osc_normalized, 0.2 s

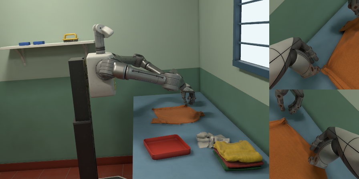R 690 72 902, 1 0 -100, 94 34 1, 18, tips 16 32 134, 25 67 136, 7 67 136, -12 67 131. L 747 283 886, 0 0 -100, -92 39 0, 16, tips 16 -35 134, 25 -66 135, 6 -67 135, -11 -67 131. Base. Camera 42 -1830 1482, 12 97 -22, 99 -14 -7

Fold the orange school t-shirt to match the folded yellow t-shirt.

[-0.145, 0.107, 0.019, -0.006, -0.008, 0.177, 0.72, 0.000, 0.014, 0.001, 0.000, -0.008, -0.001, 0.000, 0.000, 0.000, 0.000, 0.000, 0.000, -0.036, -0.007, -0.001, 0.001, -0.002, -0.191, 0.81, 0.001, -0.020, -0.005, 0.000, 0.012, 0.001, 0.000, 0.007, -0.002, 0.000, 0.007, 0.000, 0.000, 0.000, 0.000]
